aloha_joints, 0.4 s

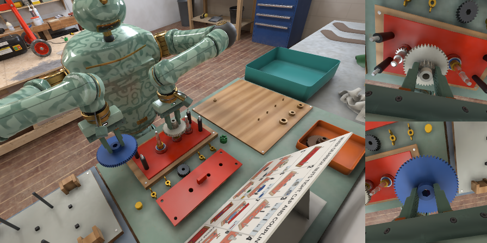R joints 119 51 -89 127 -112 116 39, 406 -191 161, 0 0 -100, 0 -100 0, 30. L joints 116 20 -97 115 -111 100 63, 407 33 104, 0 0 -100, 0 -100 0, 30. Torso joints 229. Base. Camera 878 -236 585, -63 41 -66, 63 77 -12
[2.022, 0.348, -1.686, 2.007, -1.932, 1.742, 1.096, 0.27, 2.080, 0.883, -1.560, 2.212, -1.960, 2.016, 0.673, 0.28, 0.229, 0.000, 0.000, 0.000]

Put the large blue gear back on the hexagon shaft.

[1.967, 0.344, -1.725, 2.013, -1.985, 1.698, 1.128, 0.18, 2.082, 0.883, -1.559, 2.212, -1.959, 2.018, 0.673, 0.19, 0.229, 0.000, 0.000, 0.000]
